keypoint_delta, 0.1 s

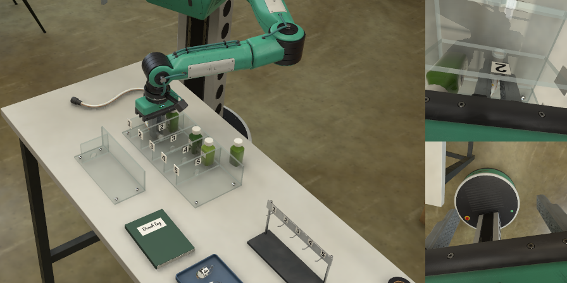R -321 986 1853, 0 100 0, -88 0 47, 110. L -78 1161 1412, -1 100 0, -80 0 -60, 12. Base. Camera 1183, 4 64 77, 100 -7 0

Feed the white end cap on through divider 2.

R500500500 L504499495509500506490500492 B500500500
